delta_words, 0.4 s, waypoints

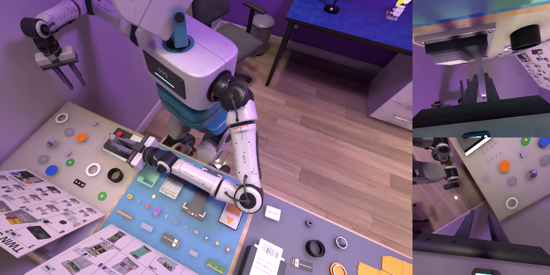R -564 678 653, 0 100 0, -91 0 -41, 41. L -350 732 392, -88 23 42, -44 -1 -90, 19. Base. Camera 826, 1 87 49, 100 -2 0

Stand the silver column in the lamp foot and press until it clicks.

R left 1 tipaway 0 L down 1 tipnear 1 tipright 2 open 15 B500500500
